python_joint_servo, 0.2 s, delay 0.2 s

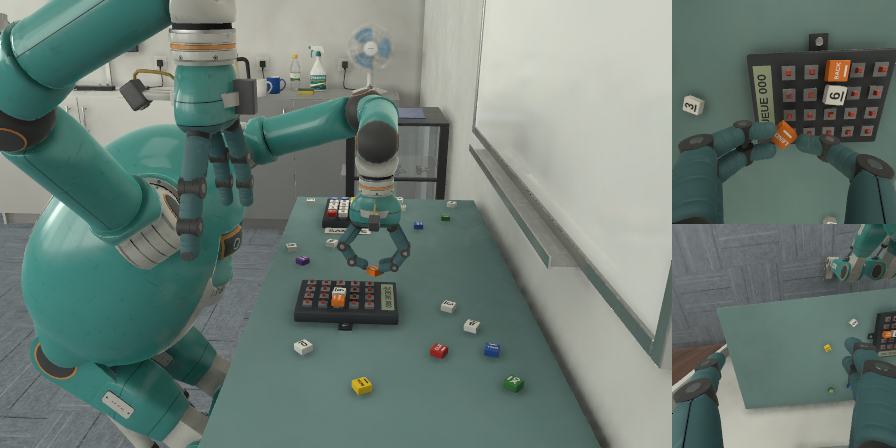R joints 69 144 -24 77 -49 116 79, 312 -540 317, 0 0 -100, 0 100 0, 126, tips 0 -75 146, 12 74 147, -12 74 147. L joints 142 29 -82 87 -72 89 -94, 451 -102 65, 0 1 -100, -100 3 0, 18, tips 0 20 129, 12 -15 130, -12 -15 130. Torso joints 272. Base. Camera 494 -1075 512, -11 93 -35, 99 12 0
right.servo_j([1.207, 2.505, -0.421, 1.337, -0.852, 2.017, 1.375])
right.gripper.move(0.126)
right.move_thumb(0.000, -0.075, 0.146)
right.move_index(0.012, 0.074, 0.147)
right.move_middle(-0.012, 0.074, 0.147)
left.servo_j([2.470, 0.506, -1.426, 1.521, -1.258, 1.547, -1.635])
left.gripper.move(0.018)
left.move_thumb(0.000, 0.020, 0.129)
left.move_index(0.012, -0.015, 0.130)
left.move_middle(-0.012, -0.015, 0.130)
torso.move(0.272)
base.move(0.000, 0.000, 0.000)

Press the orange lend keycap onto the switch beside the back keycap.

left.servo_j([2.456, 0.328, -1.361, 1.413, -1.313, 1.578, -2.182])
left.gripper.move(0.003)
left.move_thumb(0.000, 0.016, 0.127)
left.move_index(0.012, -0.012, 0.129)
left.move_middle(-0.012, -0.011, 0.128)
